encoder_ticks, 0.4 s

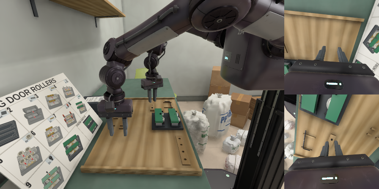R joints 114 28 -126 106 -61 14 -132, 463 -128 896, 0 0 -100, 89 45 0, 18. L joints 108 22 -127 74 -65 24 52, 585 185 904, 0 1 -100, 100 0 0, 40. Torso joints 708. Base. Camera 459 624 1221, 7 -93 -36, -100 -7 -4
3347,2362,609,3250,1357,2209,547,18,3278,2304,600,2892,1305,2318,2636,40,708,0,0,2048

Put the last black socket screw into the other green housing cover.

3317,2355,594,3240,1379,2178,505,18,3279,2304,600,2893,1305,2318,2637,40,708,0,0,2048
